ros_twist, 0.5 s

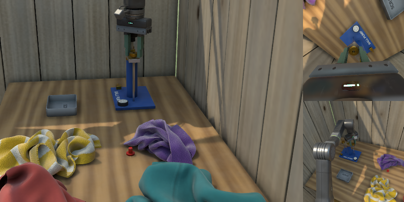R 717 114 191, -1 0 -100, -83 56 1, 34. Base. Camera 549 -1298 575, 15 92 -37, 99 -16 2

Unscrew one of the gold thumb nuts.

twist: {linear: {x: 0.000, y: 0.000, z: 0.000}, angular: {x: 0.01, y: -0.01, z: 0.66}}
gripper: {position: 0.023}
cmd_vel: {linear: {x: 0.000, y: 0.000}, angular: {z: 0.000}}
